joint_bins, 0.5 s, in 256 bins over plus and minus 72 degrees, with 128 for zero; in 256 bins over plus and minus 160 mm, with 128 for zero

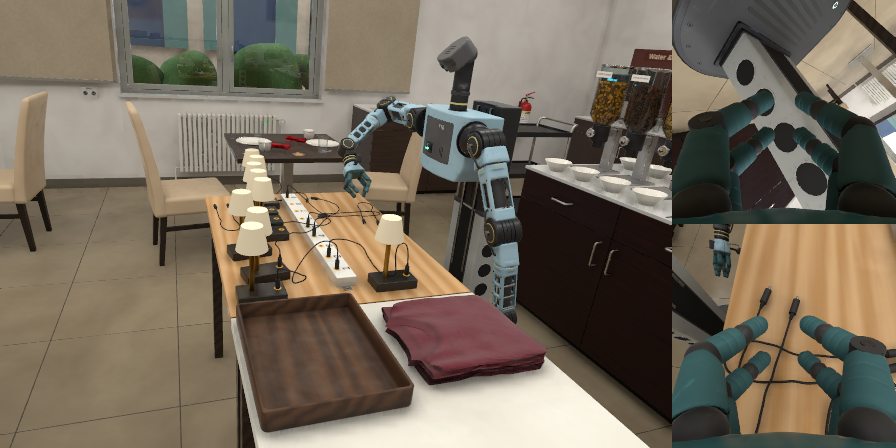R joints -6 93 -26 122 134 -50 -4, 312 -212 897, -8 76 -65, 100 9 -1, 26, tips 18 -21 131, 19 21 131, -19 21 131, -19 -21 131. L joints -5 33 -98 33 7 50 -146, -26 223 508, -10 -77 -63, 66 -53 53, 17, tips 19 17 131, 19 -17 131, -19 -16 131, -19 17 131. Torso joints 702. Base. Camera 966 1540 1465, -29 -89 -36, -96 28 7

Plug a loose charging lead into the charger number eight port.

112 103 125 127 138 151 110 60 128 128 128 128 128 128 128 128 128 128 128 128 128 128 128 128 128 128 128 40 128 128 128 128 128 128 128 128 128 128 128 128 128 128 128 128
